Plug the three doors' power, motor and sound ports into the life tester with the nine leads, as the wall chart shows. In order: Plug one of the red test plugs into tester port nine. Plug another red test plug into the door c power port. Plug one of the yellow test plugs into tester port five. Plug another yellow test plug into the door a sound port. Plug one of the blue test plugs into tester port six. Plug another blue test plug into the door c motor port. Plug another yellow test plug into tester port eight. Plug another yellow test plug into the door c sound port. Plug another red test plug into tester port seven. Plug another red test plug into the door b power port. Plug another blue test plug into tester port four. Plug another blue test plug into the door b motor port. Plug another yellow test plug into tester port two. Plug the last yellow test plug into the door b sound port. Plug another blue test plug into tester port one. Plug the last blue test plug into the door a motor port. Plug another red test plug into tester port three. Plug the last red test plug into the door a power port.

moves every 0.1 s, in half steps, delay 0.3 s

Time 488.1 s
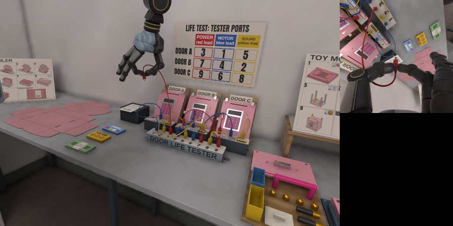C520 R479531456479594525412493452005t500483658i530595676m500512660r470594677e415408375

R518584534536494518500t500516491m500475484
R507598520530494517500e579562525
R503604510525496513500e568570526
R499606506517498510500e552572526
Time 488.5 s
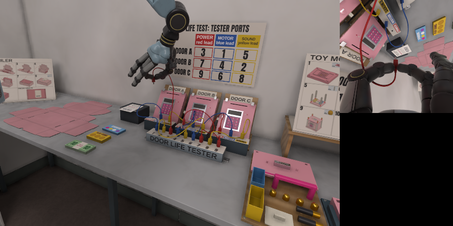C520 R485542467466582546416495446005t500484658i530595676m500511660r470594677e435416378

R500604500509500506500
R499594498
R499584498
R499562498
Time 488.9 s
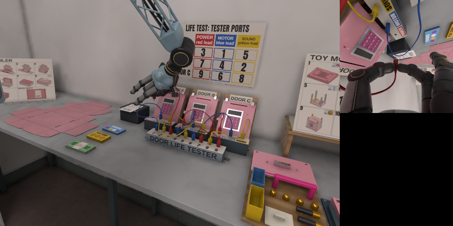C520 R485563469459573555417496444004t500484658i530595676m500512660r470594677e446431384

R500538497
R499518498
Rt500514492i500498501m500479487r500499500
Rt500511494i500497501m500483490r500498501
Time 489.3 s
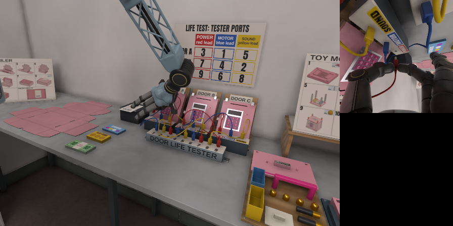C520 R485577469459573555417496444004t500484658i530595676m500512660r470594677e449440386

Rt500508496m500487493
Ri500499500
Ri500501499r500501500
R500502500501500502500i500502499
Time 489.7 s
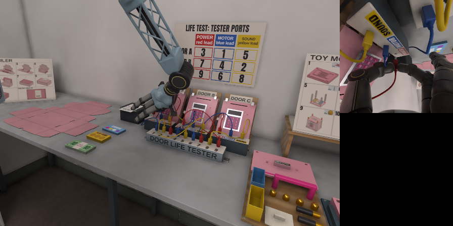C520 R485578469459573555417496444005t500484658i530592677m500512661r470593677e449440387

R498508501504500502500
R496514505504500502500t500509495m500486492r500501499
R496518505502500503500i500501500
R498518504502500503500m500487493
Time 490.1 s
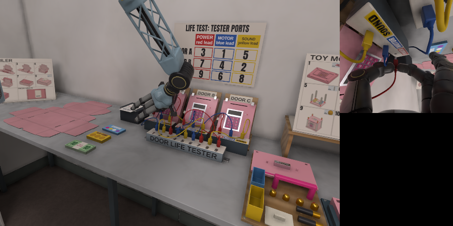C520 R485578469459572556417496444005t500484658i530593676m500512661r470594677e450441387

R500514500
R500512500
Rt500510494m500484491
Rt500511493m500482489
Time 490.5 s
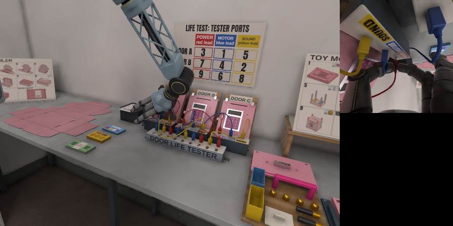C520 R484582470457570557417495444004t500484658i530595676m500511661r470594676e452444387

R499506498t500513492m500480487
Rt500514491m500478485
Rt500516490m500475483
hold
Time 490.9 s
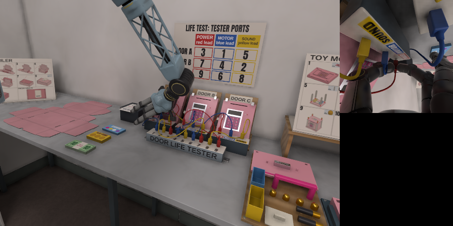C520 R484582470457570557417495444004t500484658i530595676m500511660r470595676e452445387

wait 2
R497506500495500496500
R497506502490498493500
R497510502491488494500
R498516501496478498500
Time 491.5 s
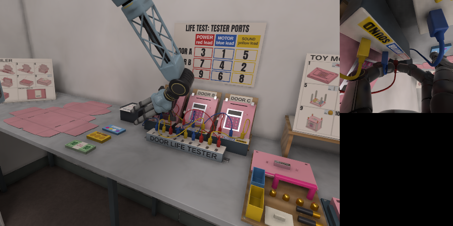C520 R484582470458570557417496444004t500484658i530595676m500511660r470595676e451445388

R500518500497474500500
R500520500497478500500
R499520498498496501500
R497520500500514500500
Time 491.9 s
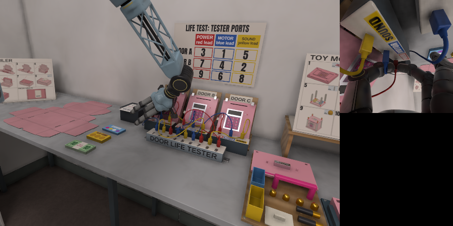C520 R484583470454574549424496436004t500484658i530595676m500512660r470595676e451448389

R494518499500524500500
R494516499500524500500
R494514499498516501500
hold
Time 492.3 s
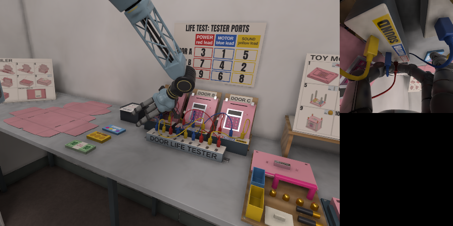C520 R484584470455574549423496436004t500484658i530595676m500512660r470595676e451447389

R496508501
R497506500
hold
hold
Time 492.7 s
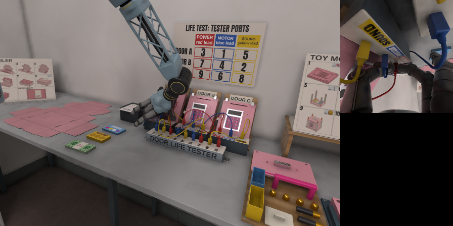C520 R484584470459574553418495444004t500484658i530595676m500512660r470595676e450446388

hold
R496502501e491504504
hold
R496500501
hold
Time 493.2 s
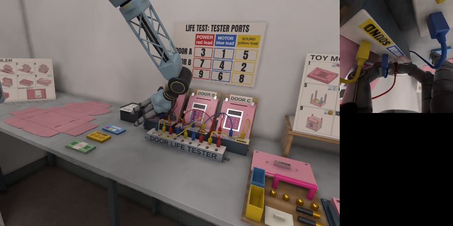C520 R484584470459574553418495443004t500484658i530595676m500511661r470595676e449446389

hold
hold
R498500501500500500500i500501500
R498498501t500510493i500509495m500483488r500509496
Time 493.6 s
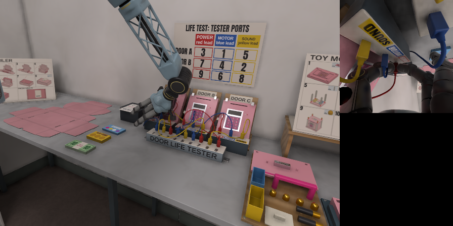C520 R484584470459574553418495444004t500484658i530595676m500511661r470595676e449446389

R498496501t500500498i500517491m500498496r500517491
Rt500494500i500521487m500508499r500522487
Rt500493501i500519487m500510500r500516489
R500496500t500493501i500514489m500511501r500514489
R497488502t500496500m500505501
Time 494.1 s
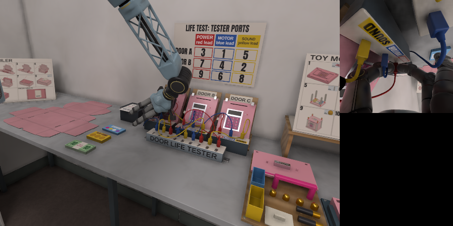C520 R484584470459574553418495444006t500483657i530611668m500512659r470611668e449445389

R494476505500502500500t500499499m500501500
R495480504m500499500
hold
hold
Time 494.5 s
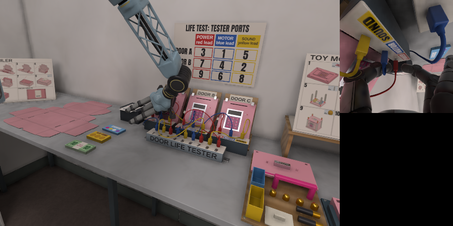C520 R483581471460574553417495444022t500477658i530624658m500522660r470624658e448443388

Rt500500501
hold
hold
Rt500504500m500496500
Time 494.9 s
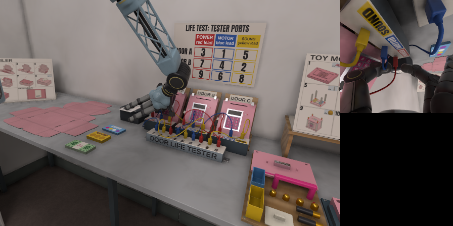C520 R483580471460574553417495444021t500477657i530624657m500521660r470624657e447443388

R500500500t500505500m500495500
Rt500505500m500495500
Rt500504500m500495500
Rt500503500m500495500
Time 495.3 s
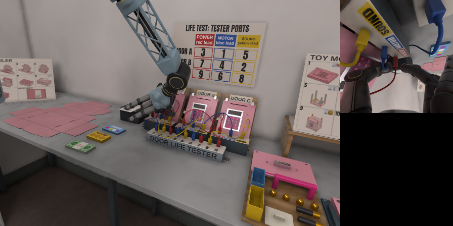C520 R483580471460574553417495444015t500479658i530624657m500518660r470624657e447443388

Rt500503500m500495500
Rt500499500m500499500
Rt500504497i500497502m500492496r500497502
Rt500509494i500493506m500485490r500493506
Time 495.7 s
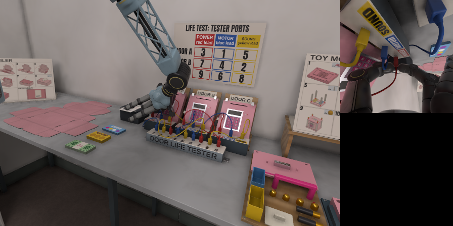C520 R483580471460574553417495444007t500483658i530624657m500513660r470624657e447443388

Rt500513491i500492506m500479486r500492506
Rt500513492i500492506r500492506
Rt500514492i500492506m500478486r500492506
Rt500513493i500492505m500480488r500492505
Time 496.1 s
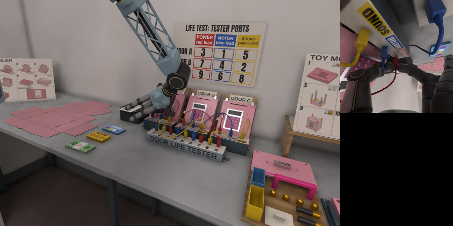C520 R483580471460574553417495444005t500483657i530618662m500512659r470618662e447443388

R500506500500508500500t500509495i500492505m500485492r500492505
R498514501500522500500t500507496i500492505m500489494r500492505
R497518500500530500500t500508496i500492505m500488493r500492505
R497518500500532500500t500510495i500492505m500485491r500492505
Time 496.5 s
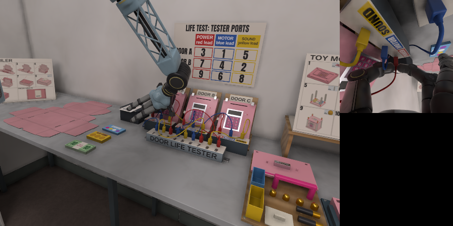C520 R483580471460574554417495445005t500484658i530609668m500512660r470610668e447443388

R497516500500516500500t500511494i500492504m500482490r500492504
R497516500499490498500t500512494m500480489
R498514501500474500500t500514493m500478487
R498512501498468501500t500515492i500498501m500475485r500498501
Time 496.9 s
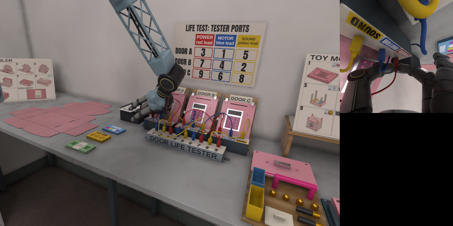C520 R483582472472574561407496462005t500484657i530599675m500512659r470599675e444439388

R500514500498474501500
hold
R497510500i500499500r500499500
R497506500
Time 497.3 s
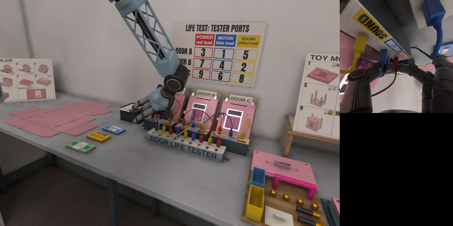C520 R484582471461574554416496446005t500484657i530595676m500513659r470595676e448444388

R497504500
hold
hold
R500500500
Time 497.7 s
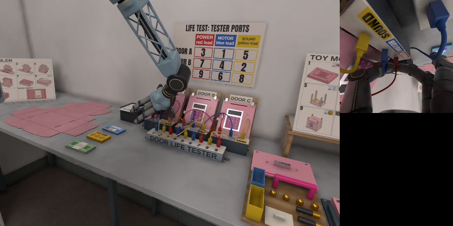C520 R484582471460574554417495445005t500484657i530594676m500512660r470594676e448444388

R500496500
R500496500
R500496500m500477485
Rt500512494i500497501m500481489r500497501
Rt500508496i500496502m500486493r500496502
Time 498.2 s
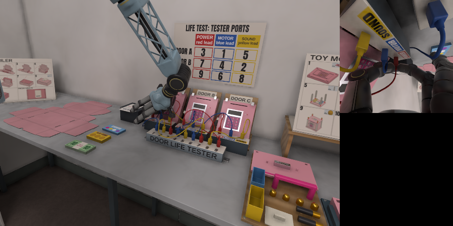C520 R484582471460574553417495445004t500484658i530594676m500512660r470594676e448443388

Ri500498501m500487493r500498501
R500500500t500504497i500508497m500492495r500508497
Rt500498499i500517491m500501498r500521489
R500502500t500494499i500521488m500508499r500528482
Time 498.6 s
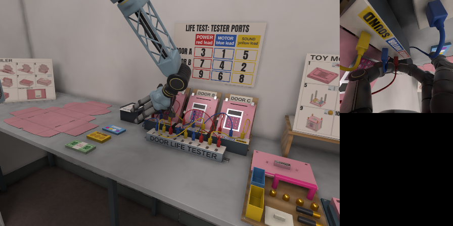C520 R484581471460574553417495444004t500484659i530591678m500512661r470591678e448443388

Rt500493500i500516490m500509500r500522485
Rt500494500i500515489m500508500r500513490
Rt500497500i500511491m500503500r500507495
R502494496i500508493
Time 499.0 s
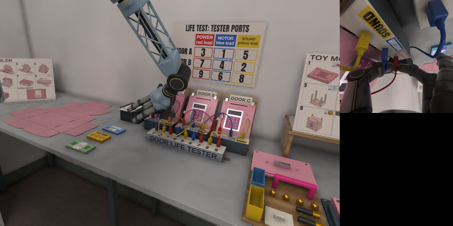C520 R484582471460574553417495444014t500480658i530612667m500518660r470618662e448443388

R505486494i500504497
R509472486497502500500
R510464480493506498500i500501500
R507468480486514495500i500501499
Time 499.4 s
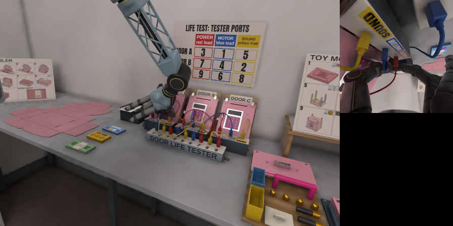C520 R484580471460574554417495444020t500477657i530623658m500521660r470625657e448442388

R504480482481520495500
R502488483475524494500
R501492484471526495500e436486508
R499492486471526495500e436496511
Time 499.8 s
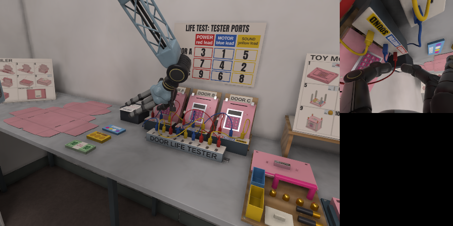C520 R486574467467580550412493453021t500477658i530624657m500521660r470625657e443435386

R499496486470526497500e440504510
R501496484470526500500
R502492483470526500500
R503486478470526503500
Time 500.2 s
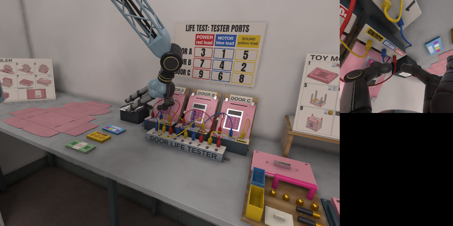C520 R486573463478590538404488473021t500477658i530625656m500521660r470625657e431433388

R507478470472526506500
R511468464474524509500
R513462460477522510500
R507468470483514508500
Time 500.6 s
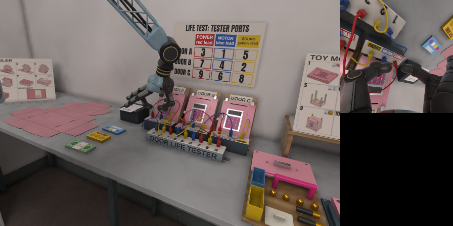C520 R487570458481596523402482496021t500477658i530625656m500521660r470625657e423434389

R503476480491508504500
R501488492
R502494496
R502500499498500501500
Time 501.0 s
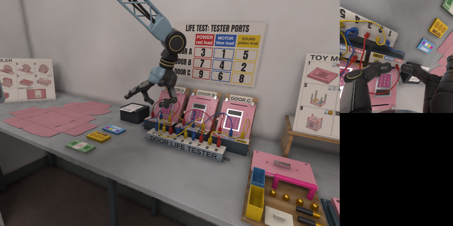C520 R489563451478597514403477510021t500477658i530625656m500521660r470625657e423432389

hold
hold
hold
R502500496503496498500
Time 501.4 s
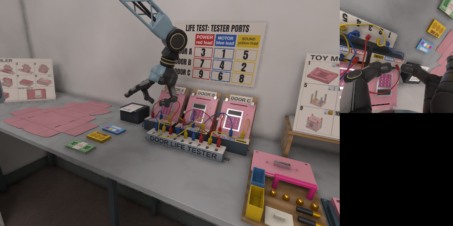C520 R489563451478597513403477511021t500477658i530625656m500521660r470625657e423432389

R504504492508492497500
R508508484514488495500
R514510479518482491500
R515512476522478489500
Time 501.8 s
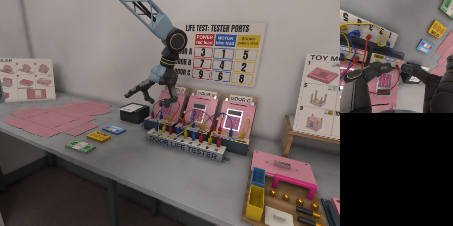C520 R489563450479597515403477507021t500477658i530625656m500521660r470625657e423431388

R516512475523476490500
R518514474524476492500
R519514475525476493500
R516516475526474495500
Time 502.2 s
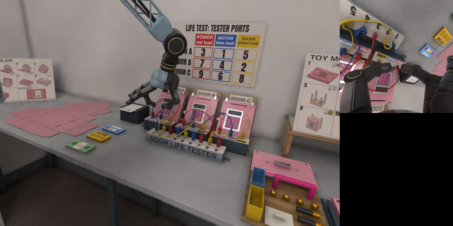C520 R493566446482595526402484489021t500477658i530625656m500521660r470625657e427426385

R517518477526474498500
R517520477524474499500
R517522477524474499500
R517522480524476502500
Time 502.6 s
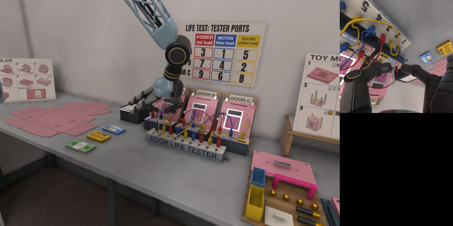C520 R496569442480590538405491470021t500477658i530625656m500521660r470625657e435422382

R517520480521478501500
R512514486517484502500
R506510491510490503500
R504506495504494502500
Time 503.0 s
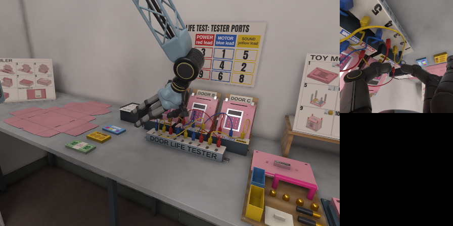C520 R500574437471582549413499451021t500477658i530625656m500521660r470625657e452425379

R502502496503498500500
hold
hold
hold
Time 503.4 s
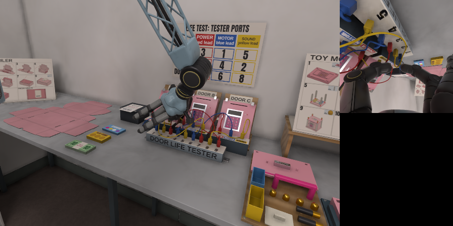C520 R500575436468579552416501446021t500477658i530625656m500521660r470625657e456427378

hold
hold
hold
hold
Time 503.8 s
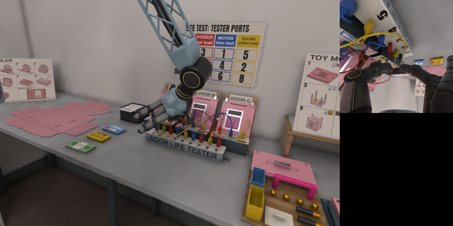C520 R500575436468579552415501447021t500477658i530625656m500521660r470625657e456427378

hold
R507486502t500498500m500502500e494498502
R514472505t500494500m500506500
R520456507500504500500t500491500m500509500
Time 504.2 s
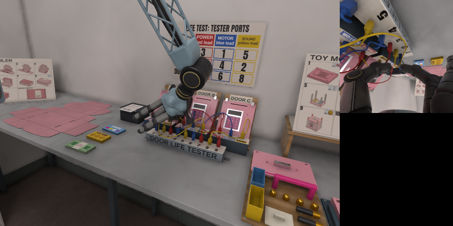C520 R500575435468579552415501447021t500477658i530625656m500521660r470625657e456427378

R525450506501510502500m500508500
R524458505502518503500t500495500
R521474501504526502500
R517486500504532502500
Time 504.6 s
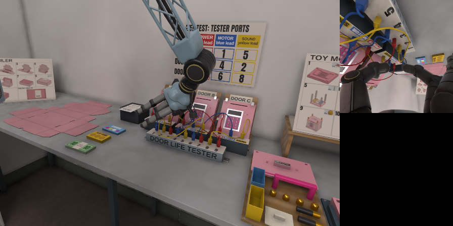C520 R505567437469579553414501450035t500470658i530625656m500529660r470625657e455423376

R513492498506536501500
R512496496506538501500
R510496497506538501500
R512494499506536501500e476486498
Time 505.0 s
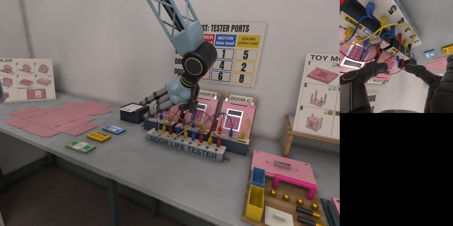C520 R509563437481577561405500470040t500467657i530625656m500531660r470625657e454418374

R510496497506536501500
R510496497506538498500
R512496499506538498500
R512494499506536498500
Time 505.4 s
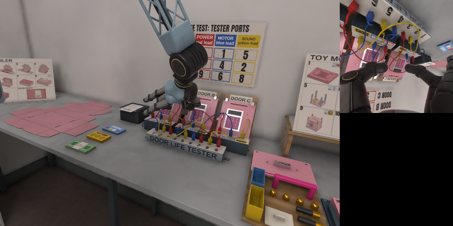C520 R512562437498574567400500497040t500467658i530625656m500531660r470625657e450415373

R512496499506536498500
R510496500506536498500
R510496500505534496500
R507498500503526498500
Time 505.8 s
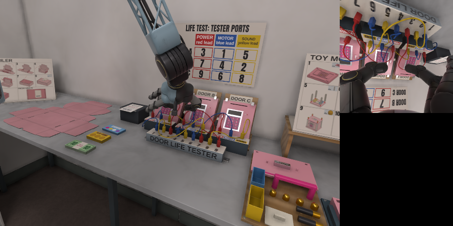C520 R515561437518571569403500525040t500467658i530625656m500531660r470625657e444413374

R503498500502516499500
hold
R500498500
hold
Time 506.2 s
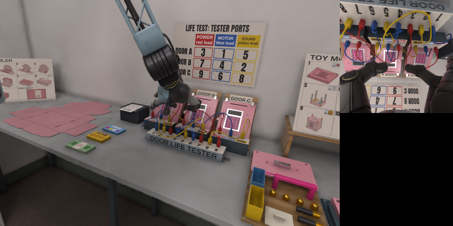C520 R517561437531569566410500543040t500467658i530625656m500531660r470625657e437414376

hold
R499500486
R496498468
R492496443502502499500e490492497
R489494426e489490496
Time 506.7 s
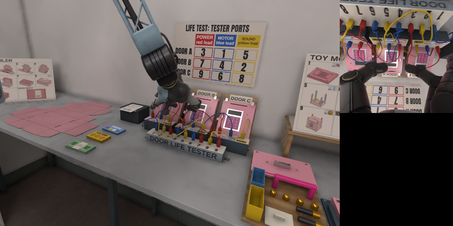C520 R517561436532569565410501543040t500467658i530625656m500531660r470625657e436413376

R486496415
R489496416
R490498434
R494498459
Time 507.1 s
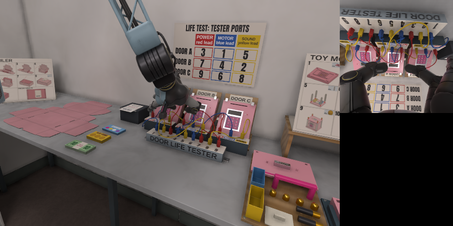C520 R515559424533568566410501544040t500467658i530625656m500531660r470625657e435411375

R498500481
hold
hold
hold
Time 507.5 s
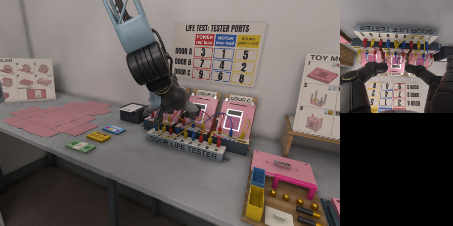C520 R513559411533568566410501544040t500467658i530625656m500531660r470625657e436409373

hold
hold
hold
hold
